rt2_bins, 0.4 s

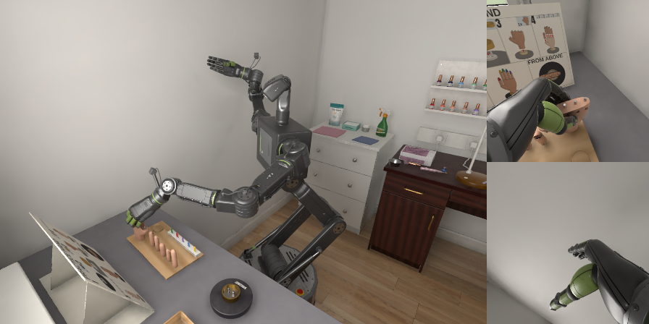R 275 -280 672, 88 39 27, 37 -92 13, 96, tips 15 -12 123, 21 106 124, 4 106 125, -13 107 122, -28 104 102. L 705 163 116, 30 -48 -82, -85 -52 -1, 20, tips 16 -28 124, 20 -64 126, 4 -64 125, -13 -63 121, -28 -60 109. Base. Camera 535 1161 789, -25 -87 -42, -96 27 1

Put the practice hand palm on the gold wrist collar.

0 128 128 128 128 128 128 0 128 128 128 128 128 128 128 128 128 128 128 128 128 128 128 128 128 147 128 128 128 240 128 128 128 128 128 128 128 128 128 128 128 128 128 128 128 128 128 128
